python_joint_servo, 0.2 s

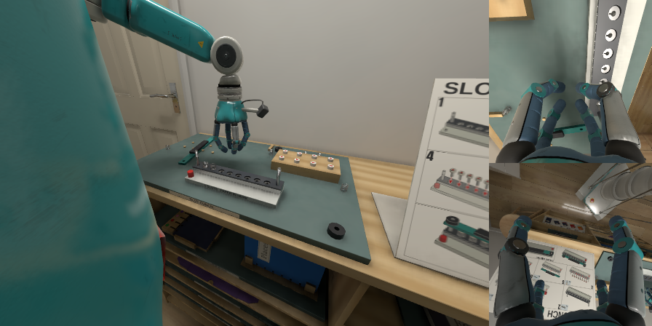R joints 127 60 -104 112 -54 75 155, 384 -167 318, 0 0 -100, 0 100 0, 126, tips 0 -73 123, 72 0 123, 0 72 123, -72 0 123. L joints 53 96 -70 120 -91 67 -70, 345 445 91, 0 0 -100, -29 -96 0, 25, tips 0 19 123, 19 0 123, 0 -19 123, -19 0 123. Torso joints 487. Base. Head 55 28. Camera 129 75 268, 51 72 -47, 82 -57 0
right.servo_j([2.221, 1.055, -1.817, 1.955, -0.946, 1.317, 2.708])
right.gripper.move(0.126)
right.move_thumb(0.000, -0.073, 0.123)
right.move_index(0.072, 0.000, 0.123)
right.move_middle(0.000, 0.072, 0.123)
right.move_ring(-0.072, 0.000, 0.123)
left.servo_j([0.918, 1.680, -1.225, 2.091, -1.594, 1.170, -1.217])
left.gripper.move(0.025)
left.move_thumb(0.000, 0.019, 0.123)
left.move_index(0.019, 0.000, 0.123)
left.move_middle(0.000, -0.019, 0.123)
left.move_ring(-0.019, 0.000, 0.123)
torso.move(0.487)
base.move(0.000, 0.000, 0.000)
head.move(0.960, 0.488)

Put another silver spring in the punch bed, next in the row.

right.servo_j([2.221, 1.055, -1.817, 1.954, -0.946, 1.318, 2.708])
left.servo_j([0.968, 1.537, -1.201, 1.877, -1.569, 1.251, -1.334])
left.move_index(0.020, 0.000, 0.123)
head.move(0.958, 0.488)
